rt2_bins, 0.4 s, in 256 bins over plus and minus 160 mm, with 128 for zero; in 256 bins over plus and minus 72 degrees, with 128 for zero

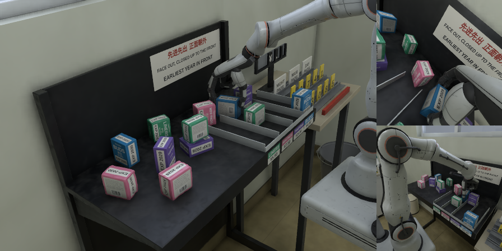R 607 38 61, 1 0 -100, 93 36 1, 80, tips 21 15 177, 34 116 179, 9 116 178, -14 57 94, -30 55 84. Base. Camera -262 942 651, 68 -55 -48, -66 -75 -8

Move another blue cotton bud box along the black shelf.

0 128 128 128 128 128 128 138 129 133 128 127 125 128 128 125 127 128 128 125 128 129 125 128 128 128
